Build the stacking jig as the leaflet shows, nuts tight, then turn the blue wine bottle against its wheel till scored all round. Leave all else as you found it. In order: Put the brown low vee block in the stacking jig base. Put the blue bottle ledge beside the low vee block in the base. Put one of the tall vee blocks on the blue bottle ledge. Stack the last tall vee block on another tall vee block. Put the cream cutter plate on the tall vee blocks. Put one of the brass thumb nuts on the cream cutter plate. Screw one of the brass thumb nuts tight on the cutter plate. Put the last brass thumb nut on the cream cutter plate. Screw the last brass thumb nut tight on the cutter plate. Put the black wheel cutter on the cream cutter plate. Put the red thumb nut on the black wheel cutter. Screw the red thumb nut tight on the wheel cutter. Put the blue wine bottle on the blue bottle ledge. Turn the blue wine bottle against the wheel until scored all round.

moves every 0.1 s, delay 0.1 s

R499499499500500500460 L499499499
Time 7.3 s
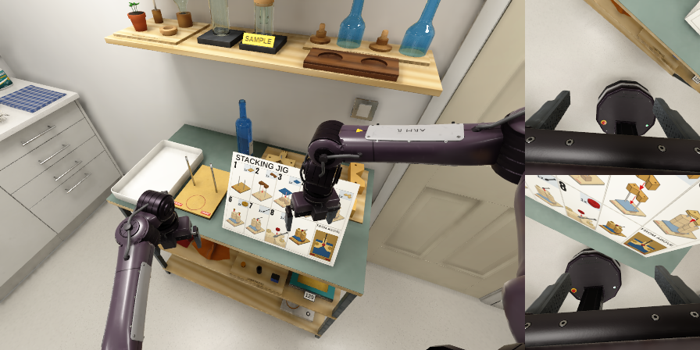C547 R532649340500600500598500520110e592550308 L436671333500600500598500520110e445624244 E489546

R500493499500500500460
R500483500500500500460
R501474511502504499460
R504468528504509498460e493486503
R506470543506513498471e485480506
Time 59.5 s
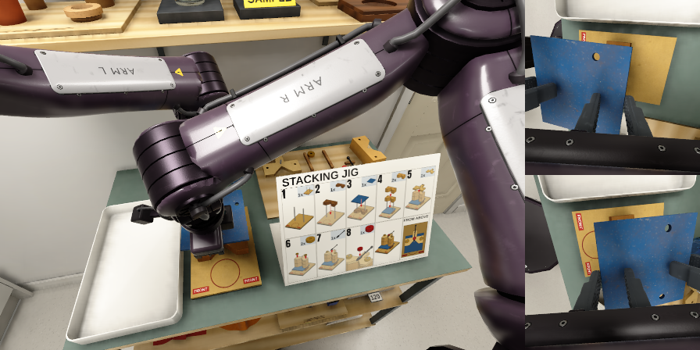C548 R475614310496597524482476595031e543516307 L470613336504597476482524595031e434520287 E489546

R500502503 L501503495498499499500
R500505504502499500500 L501507496498498499500
R500506504 L500508496
R500505503 L501507495
R501504503 L502505495
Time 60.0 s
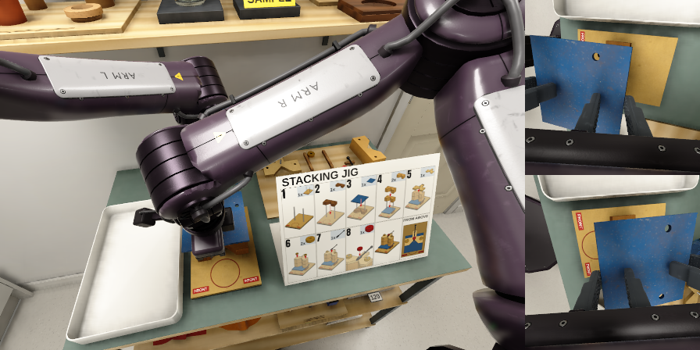C547 R475616311496597524480476595031e543517308 L470616337505597476481525595031e433522288 E489546

R501502503 L503503495
L502502495
R499499504 L500501496
R498499503 L499500495
L500500494
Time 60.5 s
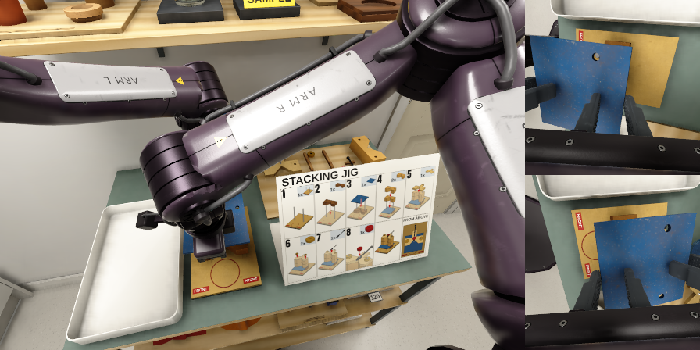C547 R475617311496597524480476595031e542518309 L470617337505597476481525595031e433523288 E489546

R500499502 L501500493
R501499501 L503500493
R502499502 L503500495
R502499504 L503501496
R501500504 L502502496
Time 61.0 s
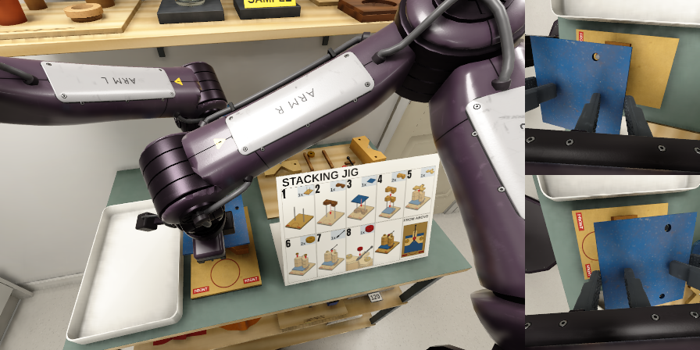C547 R475618311496597524480476595031e542519309 L470618336505597476481525595031e433523288 E489546

R499501503 L501502495
L501502495
R499499503
hold
hold
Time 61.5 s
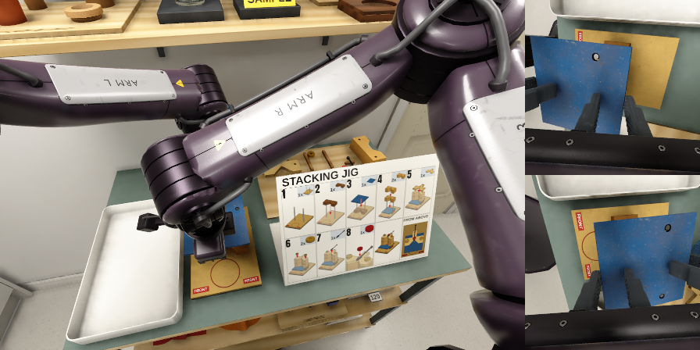C547 R475619311496597524480476595031e542519309 L470619337505597476481525595031e433523288 E489546

R500501503 L501503495
R500504503 L501505495
R500505504 L502506495
R501504504 L503506496
R500502503 L501504495
R498501503 L499502495
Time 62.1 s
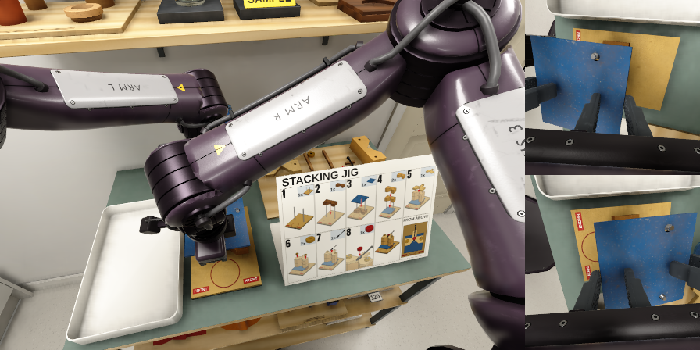C547 R475621311496597524480476595031e542520310 L470621337505597476481525595031e433525289 E489546

R499500502 L501501494
R501500502 L503501493
L502501495
R500500505 L501502497
R499501505 L501503496
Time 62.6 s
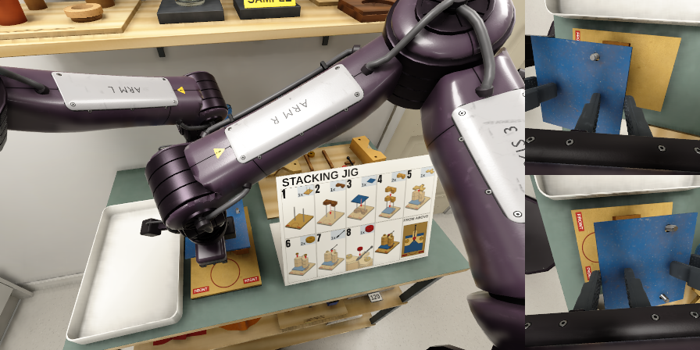C547 R475622311496597524480476595031e541521310 L470622337505597476481525595031e433525289 E489546

R500502503 L501504494
hold
hold
hold
R500505502 L501507494
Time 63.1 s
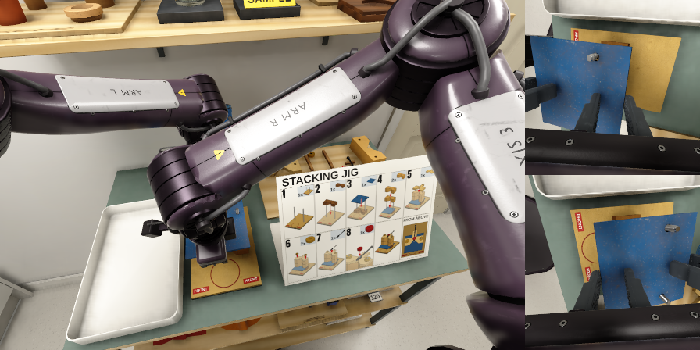C548 R475623311496597524480476595031e541522310 L470623337505597476481525595031e433526289 E489546

R500513503 L501515495
R499522503e493511504 L501524495
R499528503e490515504 L501530495
R500531503e491518505 L501532495
R500531503e492521505 L502533495
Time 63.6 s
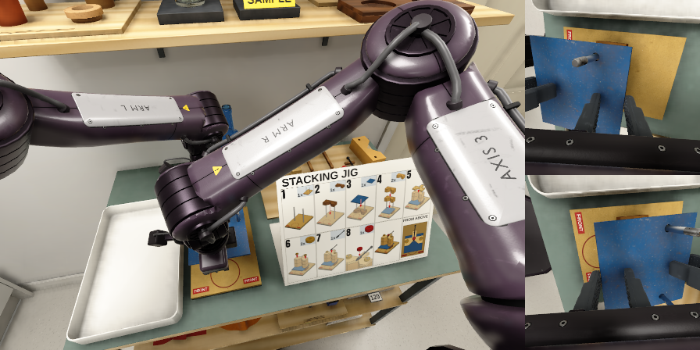C547 R475633311496597524480476595031e538527312 L470633337505597476481525595031e433532291 E489546

R500531503e492520504 L502533495e504530507
R500530503e492519503 L501531495
R500522503e494514502 L501523495
R500513503 L501514495
R500507503 L502508495
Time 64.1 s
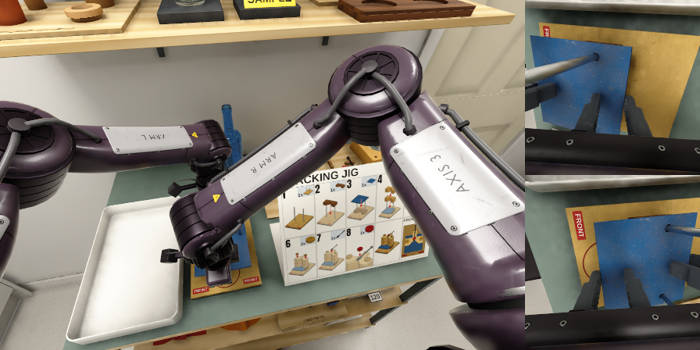C548 R475649311496597524480476595031e533537313 L470649337505597475481525595031e434543294 E489546

R500504503 L502505495
L501503495e503508501
Le501508501
hold
hold
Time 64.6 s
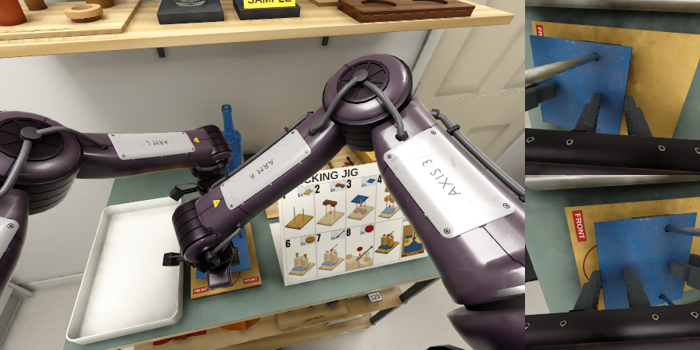C547 R475652311496597524480476595031e532539313 L470652337505597476481525595031e434546294 E489546

R501498501 L501499497
R501494498 L500496500
R501483495 L499484503
R502470493 L499470505
R502456495e512472496 L500457502
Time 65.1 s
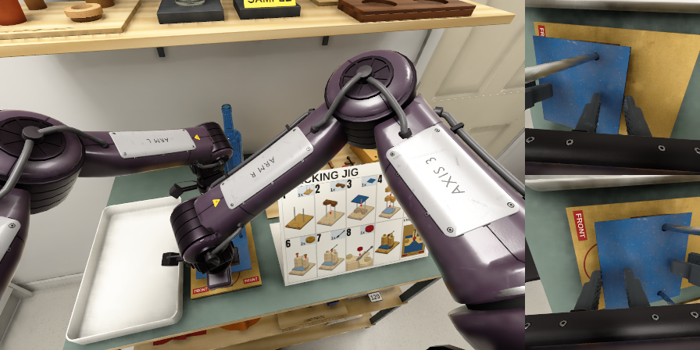C548 R475648310496597525481475595030e533537313 L470649337505597475481526595030e435545294 E489546

R502446497500498500500e516466493 L500448499
R507444496498492498500e523466492 L500443498
R515449494496484495500e530470492 L496446497501500500500
R526462491494471492500e536475492 L482457495505500501500
R535477487491460491500e540482493 L466472491509500502500
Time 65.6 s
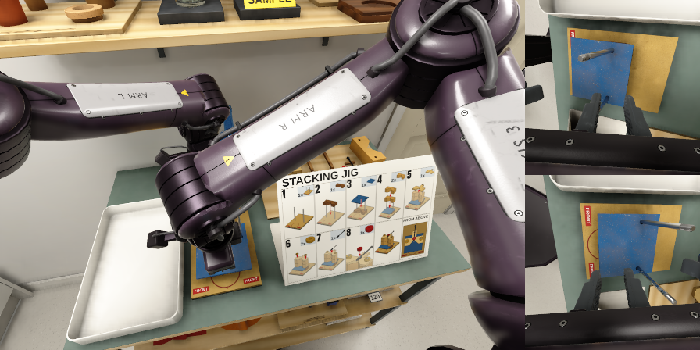C547 R479622308496597522468478592030e544520310 L469622339506597476481525595030e432528290 E489546

R538485485490456491500 L453487488511500503500
R537488486490456492500 L447499484513500503500
R530491488491464495500 L450505477511500502500
R522494491493474498500 L455507470508500501500
R512497495496486499500 L461509462504500501500
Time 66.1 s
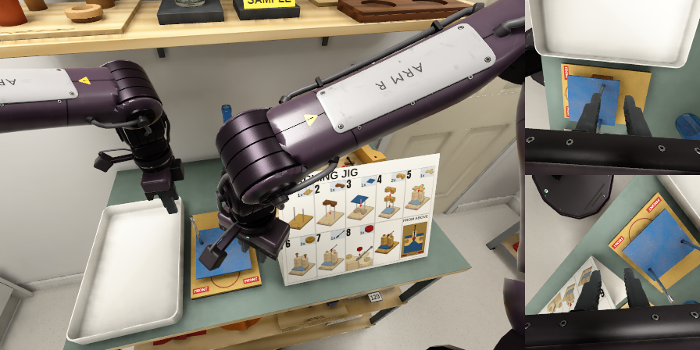C547 R497613301500600504411498546030e565513306 L445616331501600496480504598030e404520275 E489546

L466510457
R501500499 L468511455e464514464
L469510456e467518463
L475508464
L483506474
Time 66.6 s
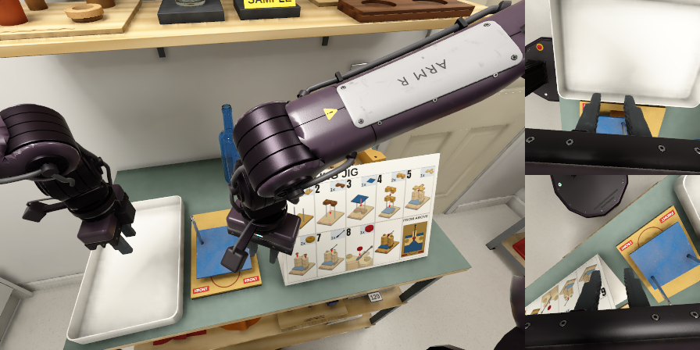C547 R500612301500600500406500535030e569513305 L426621309501600500480500598030e383525254 E489546

L493503486
hold
hold
hold
hold
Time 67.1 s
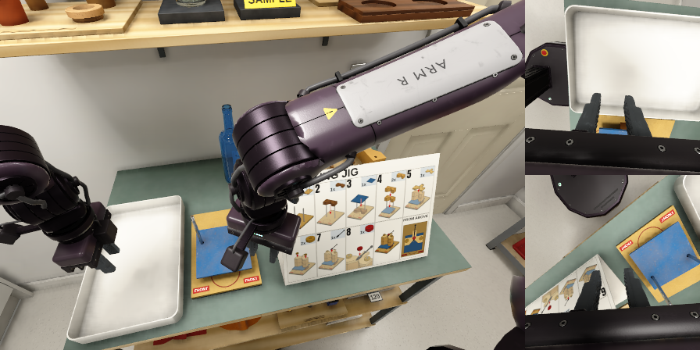C547 R500612301500600500406500535030e569513305 L421623302501600500480500598030e379528247 E489546

hold
L501499499501500500500
L502499500
hold
hold
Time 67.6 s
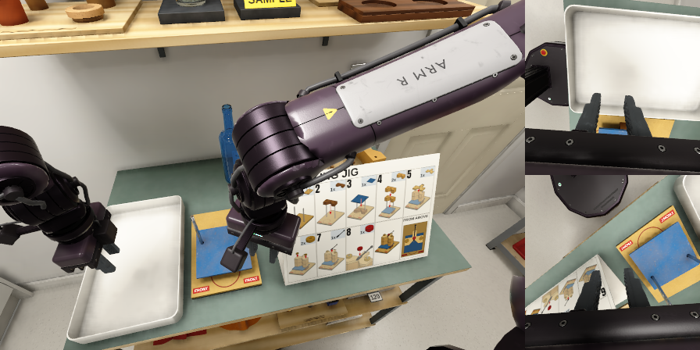C547 R500612301500600500406500535030e569513305 L421623302501600500480500598030e379528247 E489546

hold
hold
B500499502
B498495509
B496491520
B493486531
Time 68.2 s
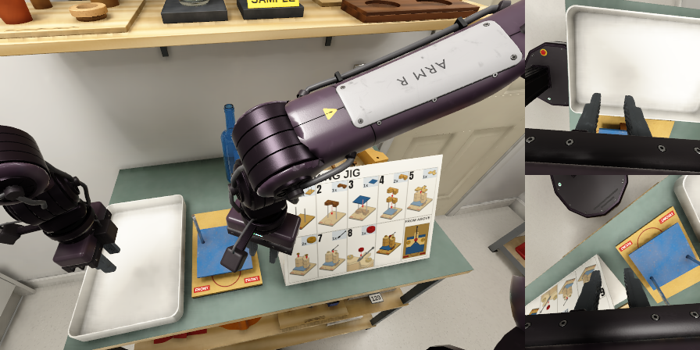C547 R501612300501600500406501535030e569512304 L421623302501600500480500598030e379528248 E489546

B491482540
B490478549
B489475557
B488471563
B487469569
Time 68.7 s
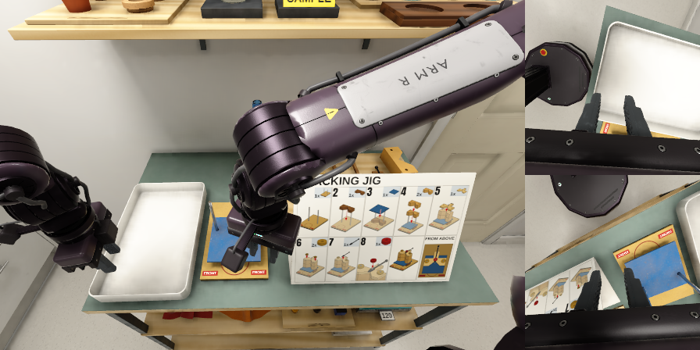C547 R501612301500600500406500535030e570512304 L421623302501600500480500598030e378528251 E489546

B486467574
B485465577
L501499499 B485464578
B485464579
B485465578
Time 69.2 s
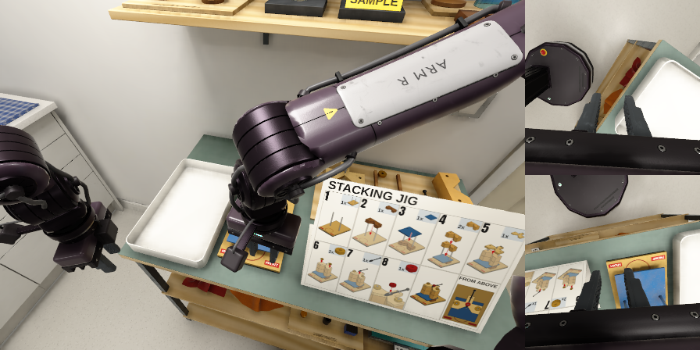C547 R500612301500600500406500535030e570513304 L421623303501600501480500598030e378528252 E489546

B486466575
B487468571
B488471565
B489474558
B490477551
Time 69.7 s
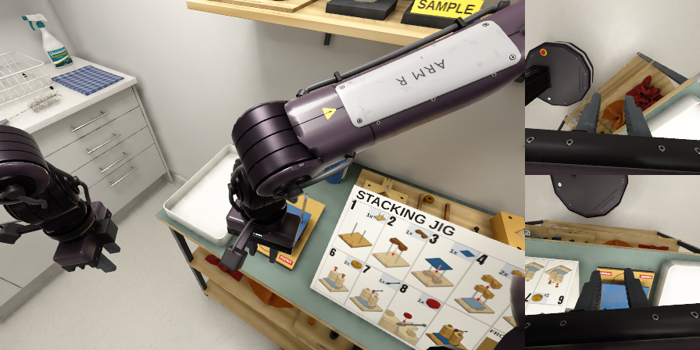C547 R500612301500600500406500535030e569513304 L421623303501600500480500598030e378528251 E489546

B491481543
B493485533
B495490523
B497495513
hold
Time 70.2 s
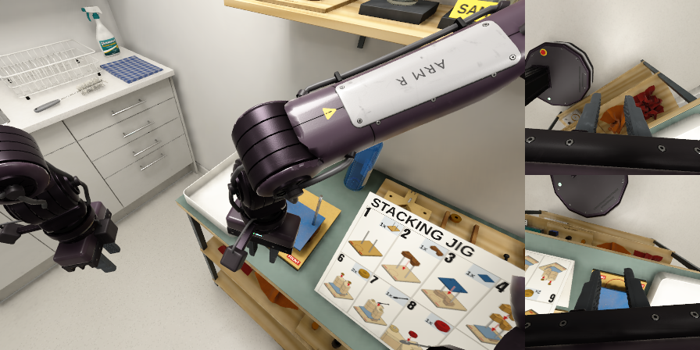C547 R500612301500600500406500535030e568513305 L421623303501600500480500598030e378528248 E489546

hold
hold
hold
hold
E499500
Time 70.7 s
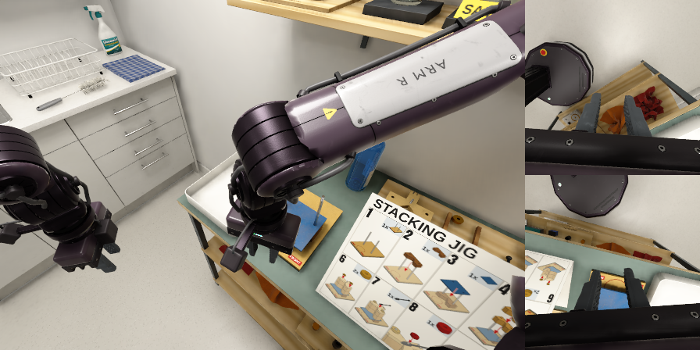C547 R500612301500600500406500535030e569512305 L421623303501600500480500598030e379528247 E489546

E484500
E456500
E422499
E397499
E388499
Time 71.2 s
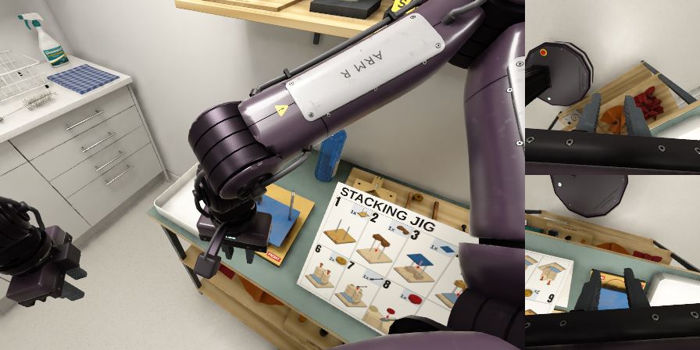C547 R485612299500600500401500515030e551513318 L407623284501600501460500592030e377528221 E476546

E398499
E427499
hold
hold
hold
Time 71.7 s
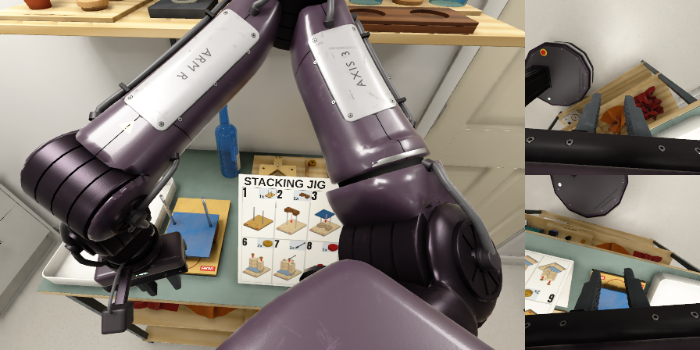C547 R457612286500600500404500472030e509513331 L392623240500600501425500566030e392528170 E452546

hold
hold
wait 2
R503500512500501500522
R504501527500503500500
R506501543500505500500
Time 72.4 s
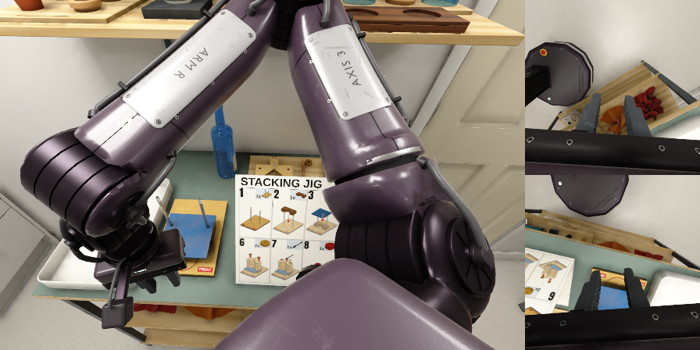C547 R457612290501600500404501472030e509513332 L392623239500600501425500566030e392528170 E451546

R508502555500506500500
R508502559500507501500e532507512
R508503559500507501500e528506508
R508502559501506500500
R508502558501506500500
